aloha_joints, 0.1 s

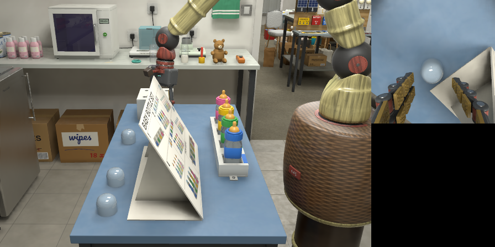R joints 32 23 29 84 12 41 107, 588 -301 99, 13 8 -99, -53 85 -1, 68. Torso joints 249. Base. Camera 924 867 578, -32 -86 -39, -94 35 1
[0.557, 0.396, 0.511, 1.458, 0.214, 0.709, 1.871, 0.51, 0.249, 0.000, 0.000, 0.000]

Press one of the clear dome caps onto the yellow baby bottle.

[0.553, 0.418, 0.515, 1.446, 0.218, 0.696, 1.871, 0.51, 0.249, 0.000, 0.000, 0.000]
